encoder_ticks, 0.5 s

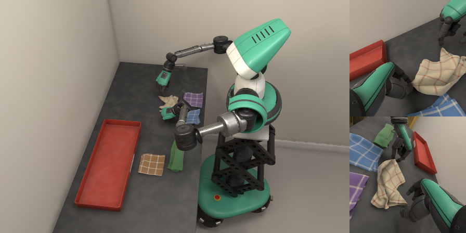R joints 70 55 -71 94 98 -59 -45, 517 -171 913, 5 -3 -100, 27 96 -1, 25, tips 15 19 124, 16 75 125, 6 44 75, -10 40 66, -21 39 59. L joints 92 37 -112 119 34 -61 114, 451 8 878, 1 -30 -95, -100 -9 2, 0, tips 16 -39 124, 18 -53 124, 7 -45 63, -10 -43 56, -22 -42 51. Torso joints 278. Base. Camera 150 1208 2229, 15 -66 -74, -98 -21 0
2843,2671,1236,3114,3160,1377,1534,25,15,19,124,16,75,125,6,44,75,-10,40,66,-21,39,59,3100,2468,776,3398,2436,1355,3343,0,16,-39,124,18,-53,124,7,-45,63,-10,-43,56,-22,-42,51,278,0,0,2048

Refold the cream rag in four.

2836,2628,1236,3071,3158,1379,1459,26,15,19,124,16,75,125,6,44,75,-10,40,65,-21,39,59,3100,2469,776,3398,2437,1356,3343,0,16,-50,120,19,-44,120,7,-44,64,-10,-43,56,-21,-42,52,278,0,0,2048
